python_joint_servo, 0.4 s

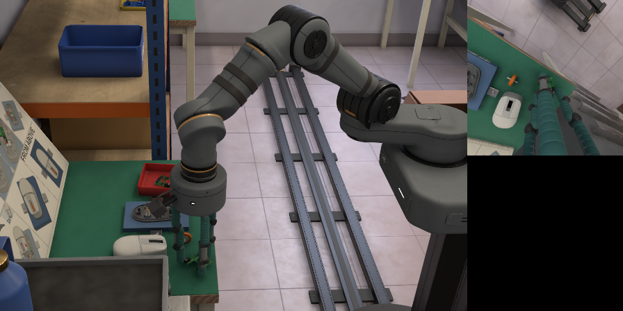R joints 9 -41 42 85 -17 61 120, 579 202 23, 1 0 -100, -97 23 -1, 47. Torso joints 668. Camera 610 1131 851, -9 -84 -54, -100 8 4
arm.servo_j([0.161, -0.723, 0.739, 1.489, -0.292, 1.057, 2.087])
arm.gripper.move(0.047)
torso.move(0.668)

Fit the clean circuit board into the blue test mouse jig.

arm.servo_j([0.169, -0.686, 0.679, 1.444, -0.326, 1.188, 1.748])
arm.gripper.move(0.039)
